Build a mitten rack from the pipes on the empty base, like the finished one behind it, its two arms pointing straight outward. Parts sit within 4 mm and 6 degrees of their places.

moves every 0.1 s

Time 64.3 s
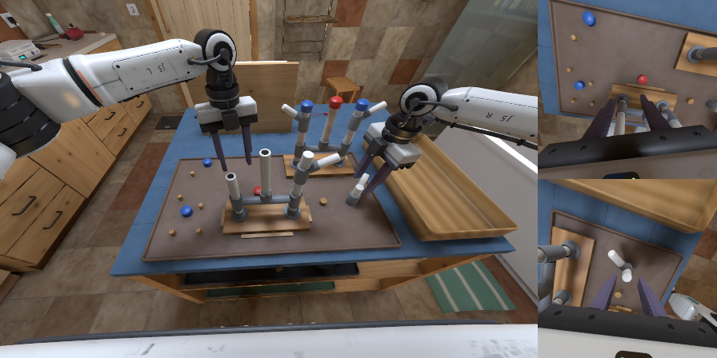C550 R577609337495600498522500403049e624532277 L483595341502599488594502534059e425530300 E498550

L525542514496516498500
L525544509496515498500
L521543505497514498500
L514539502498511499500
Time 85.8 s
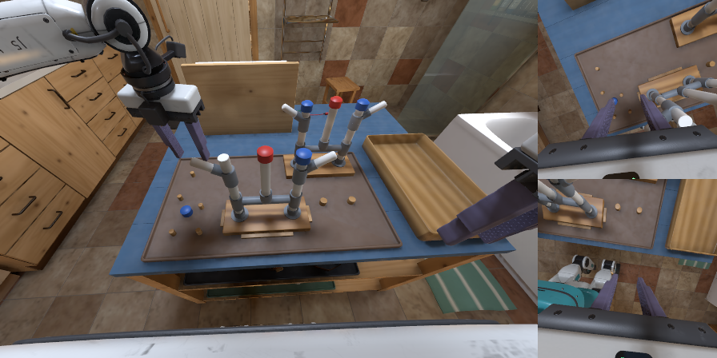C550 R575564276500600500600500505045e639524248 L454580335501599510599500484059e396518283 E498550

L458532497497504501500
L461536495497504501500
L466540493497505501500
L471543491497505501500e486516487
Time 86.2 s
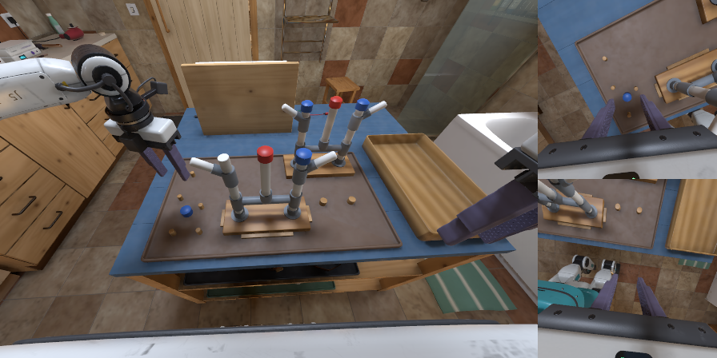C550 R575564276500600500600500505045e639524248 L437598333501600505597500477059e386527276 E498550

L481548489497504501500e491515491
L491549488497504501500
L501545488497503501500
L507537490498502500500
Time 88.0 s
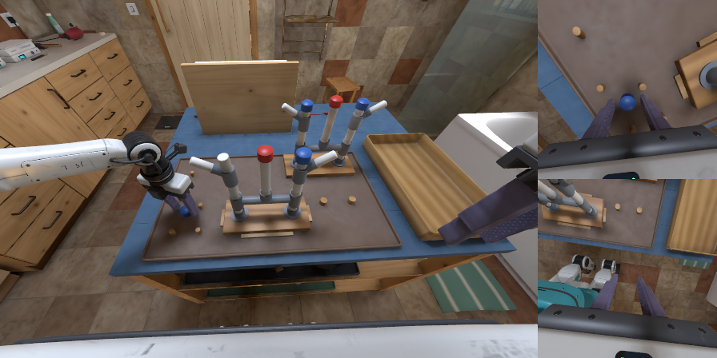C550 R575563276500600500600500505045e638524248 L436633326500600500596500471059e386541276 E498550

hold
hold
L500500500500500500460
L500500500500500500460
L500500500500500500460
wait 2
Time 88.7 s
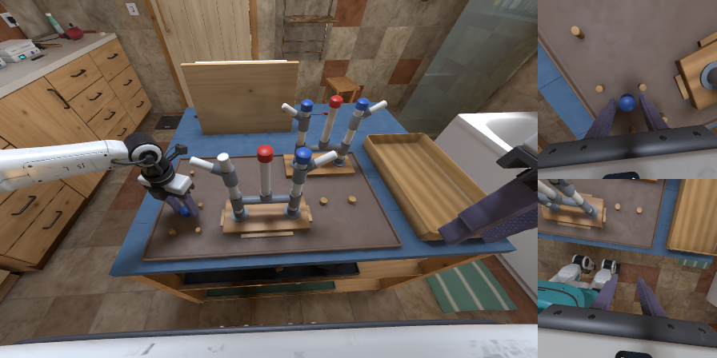C550 R575563276500600500600500505045e638524248 L436633327500600500596500471043e386541276 E498550

L500500500500500500460
L500500500500500500490
L500500500500500500490
L500500500500500500490
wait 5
L500490500
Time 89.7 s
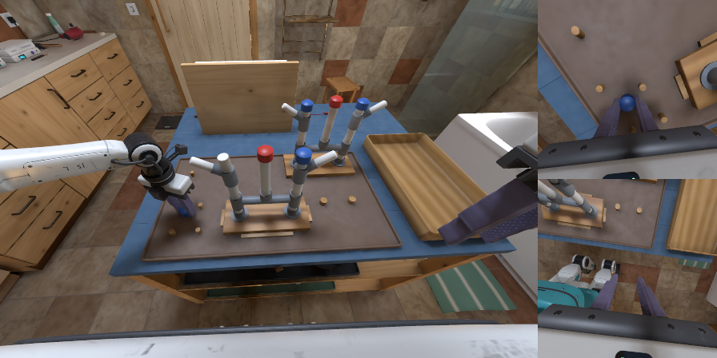C550 R575563276500600500600500505045e638524248 L436633326500600500596500471034e386541276 E498550

L499479500
L497466501e496482497
L496458502e496481496
L498452502e497482496
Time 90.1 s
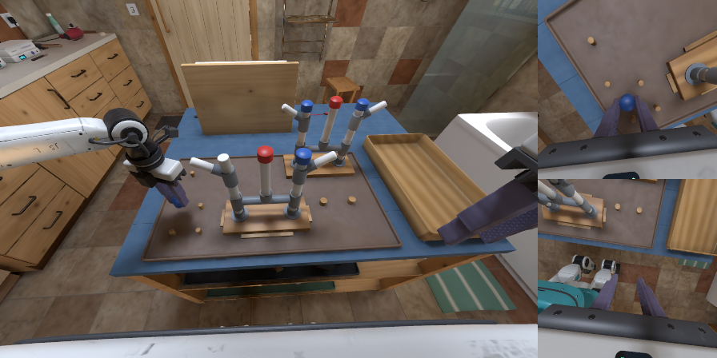C550 R575564276500600500600500505045e638524248 L435619327500600501596500471034e384535274 E498550

L500450501e498480496
L502450501
L506450500
L511451500
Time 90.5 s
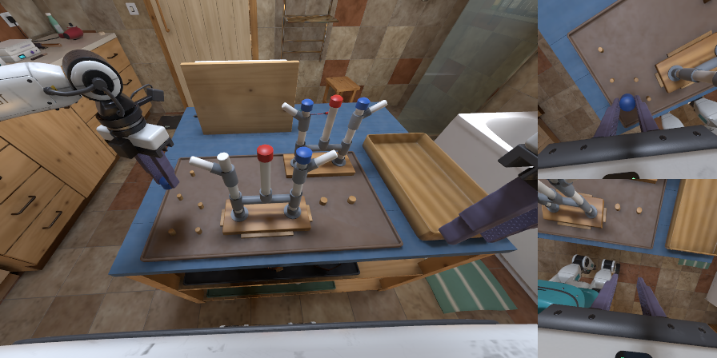C550 R575563276500600500600500505045e638524248 L436593327500600500596500471034e384526273 E498550

L515453499
L520454499
L524455498
L528459497
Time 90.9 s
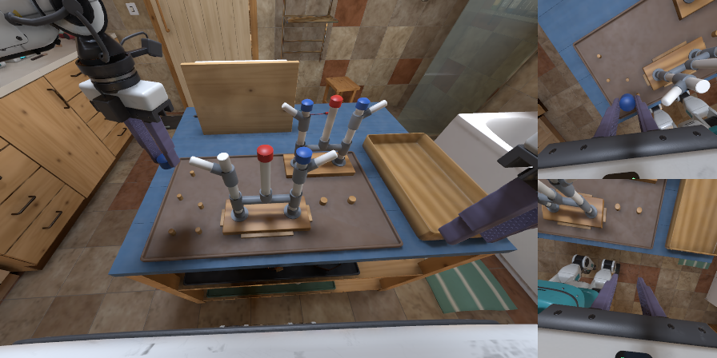C550 R575563276500600500600500505045e638524248 L446573327500600500596500471034e389518277 E498550

L532462497e521477513
L536466496e524478514
L540470495e527480514
L544478494e530483514
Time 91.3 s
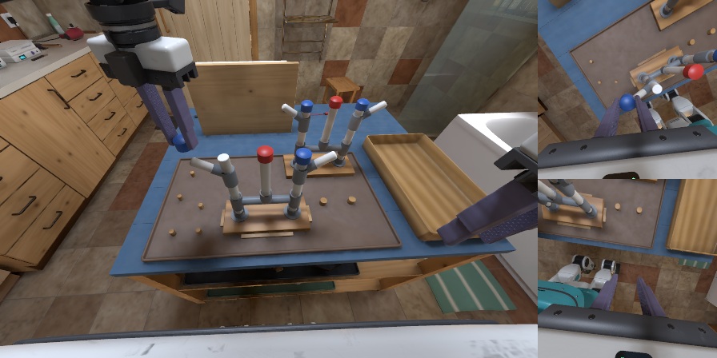C550 R575564276500600500600500505045e638524248 L463559324500600500596500471034e400509283 E498550

L545485494e531486514
L538497494e525492512
L528507495
L514512497
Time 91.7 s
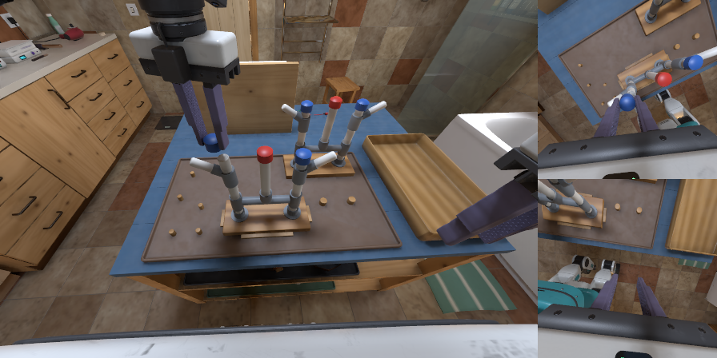C550 R575564276500600500600500505045e638524248 L478559322500600500596500471034e411505288 E498550

L504512500
L500509501
L500505500
hold
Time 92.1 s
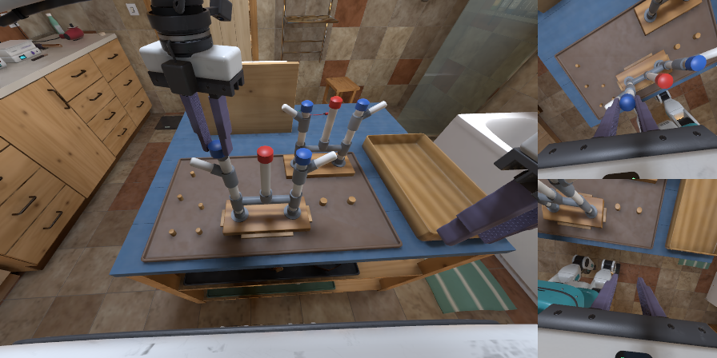C550 R575564276500600500600500505045e639524248 L478562322500600500596500471034e412507289 E498550

hold
hold
L502502500500501500500
L505503500
L504504500
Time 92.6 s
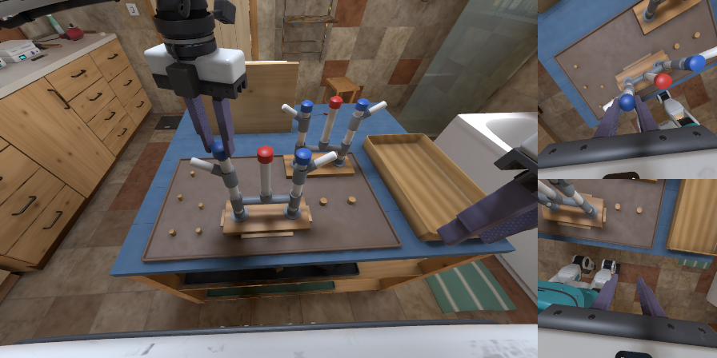C550 R575564276500600500600500505045e638524248 L479563322500600500595500470034e412507290 E498550

L502504500
L500505499
L500506500
L500507501
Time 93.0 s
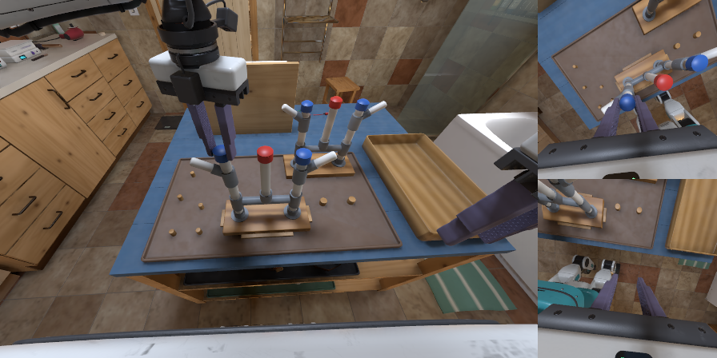C550 R575564276500600500600500505045e639524248 L480566322500600500595500470034e412508290 E498550

L501507500
L505506500
L510503500
L510502501
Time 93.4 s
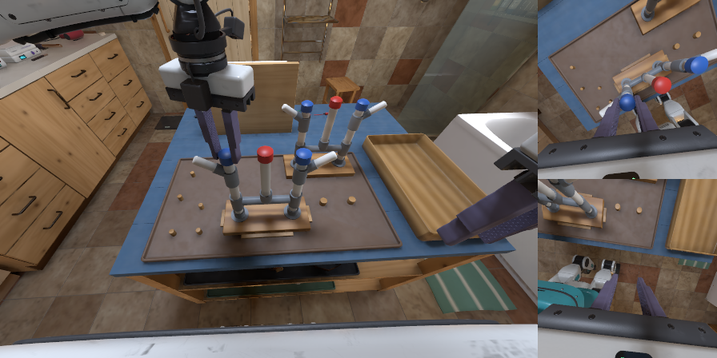C550 R575564276500600500600500505045e639524248 L482568322500600500595500470034e414509291 E498550

L508501501
L502502500
L496504499
L493505499
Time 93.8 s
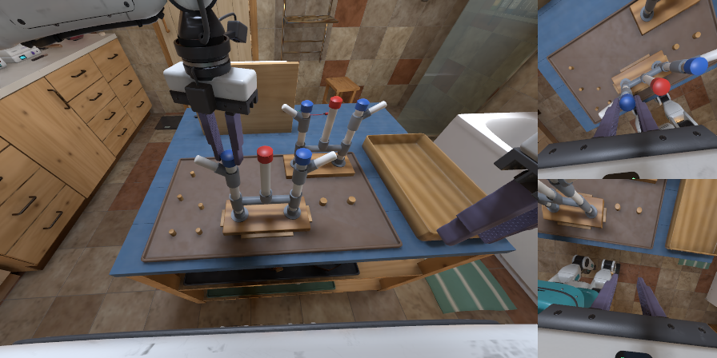C550 R575564276500600500600500505045e638524248 L483569322500600500595500470034e415510292 E498550

L493505500
hold
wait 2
L500501500500500500516
hold
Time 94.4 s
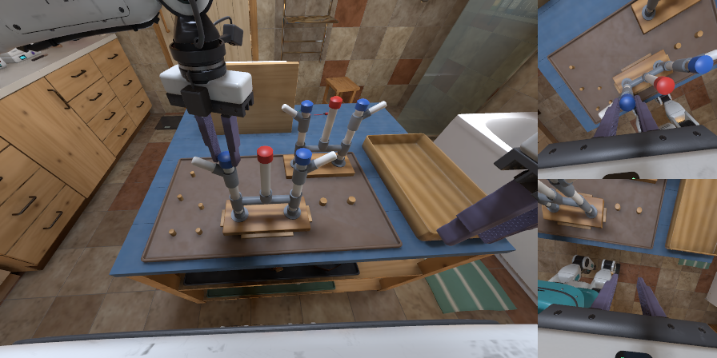C550 R575564276500600500600500505045e639524248 L481570322500600500595500470034e413511291 E498550

hold
hold
hold
hold
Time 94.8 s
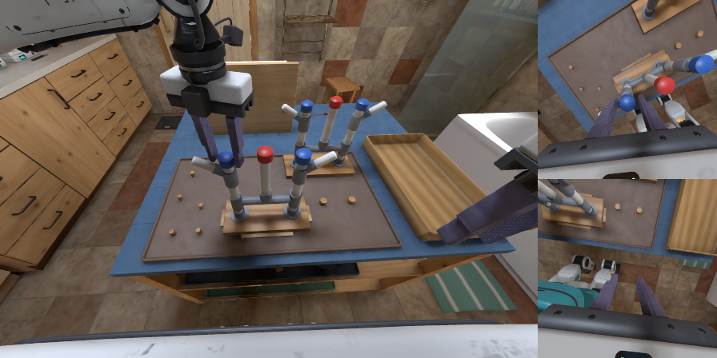C550 R575564276500600500600500505045e638524248 L481570322500600500595500470050e413511291 E498550

L500493500
L500481500
L497472495
L493470487e494484490
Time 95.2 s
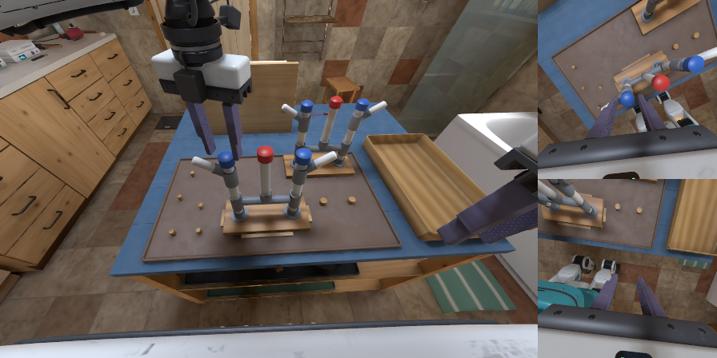C550 R575564276500600500600500505045e638524248 L481563321500600500595500470050e413508290 E498550

L486475475e485485485
L479482463e474491480
L475488455
L474494453
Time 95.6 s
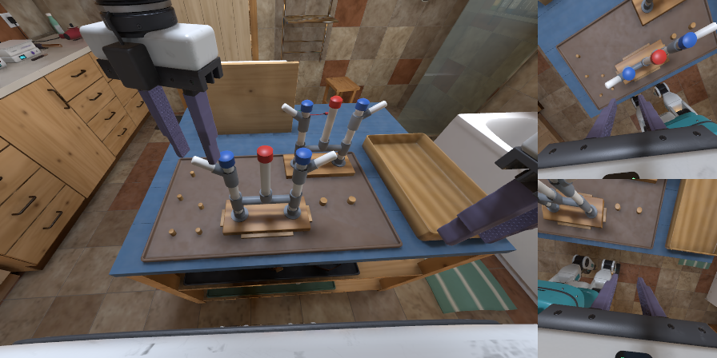C550 R575564276500600500600500505045e638524248 L474554309501600501595500470050e403503282 E498550

L476498458
L481501467
L488501479
L495501490
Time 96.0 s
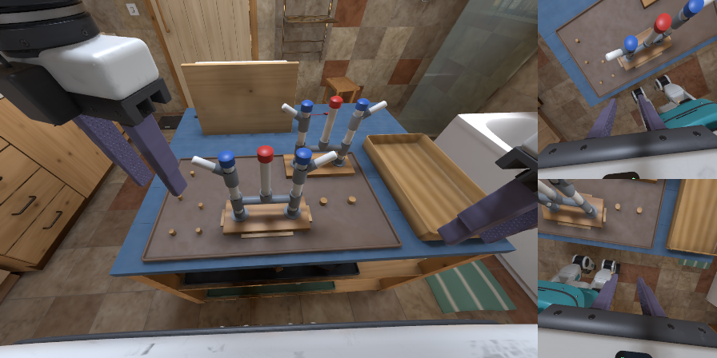C550 R575563276500600500600500505045e639524248 L464554292501600501595500470050e393504274 E498550

hold
hold
hold
hold
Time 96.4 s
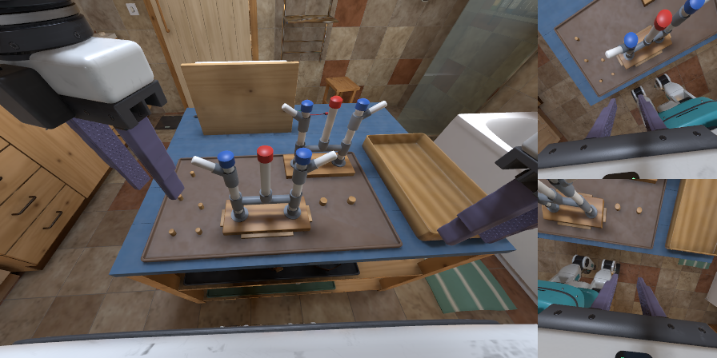C550 R575564276500600500600500505045e638524248 L464554291500600500595500470050e392505274 E498550

hold
hold
hold
hold
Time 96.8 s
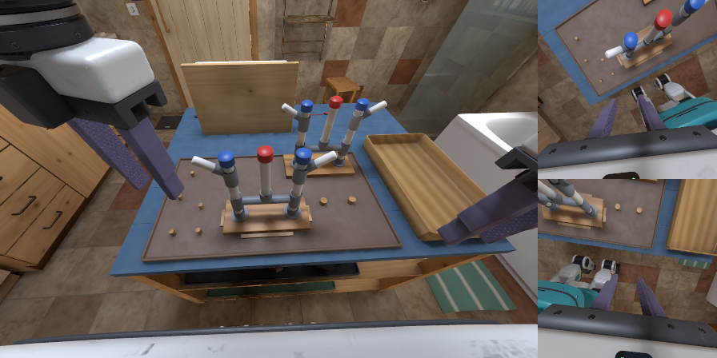C550 R575564276500600500600500505045e638524248 L464554291500600500595500470050e393505274 E498550

hold
hold
hold
hold
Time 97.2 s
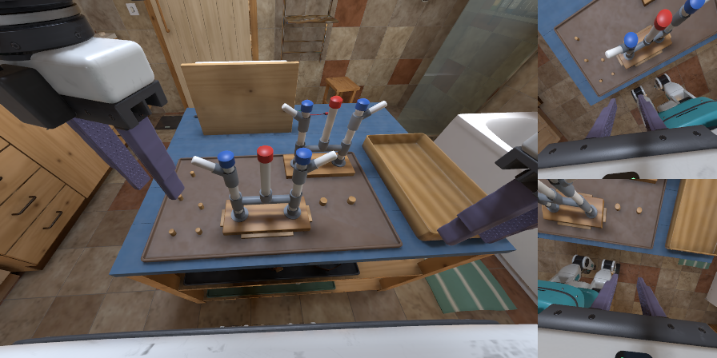C550 R575564276500600500600500505045e638524248 L464554291500600500595500470050e393505274 E498550

done
